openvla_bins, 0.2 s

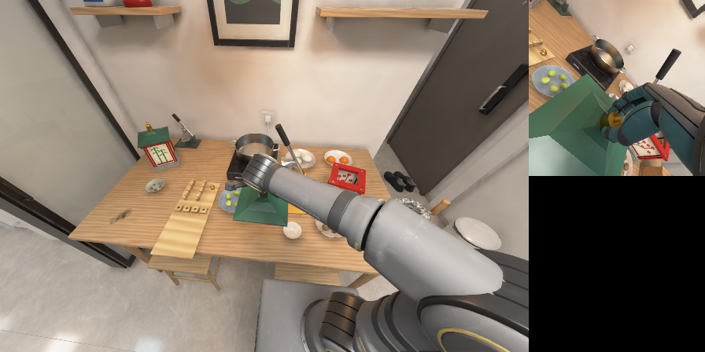R -4 47 561, 0 69 72, 12 -72 69, 19, tips 13 24 104, 20 55 105, 5 56 105. Base. Head 6 46. Camera 788, 0 -70 -72

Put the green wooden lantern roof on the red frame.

138 103 100 128 129 130 13 128 128 128 128 128 128 128 128 128 128 128 128 128 128
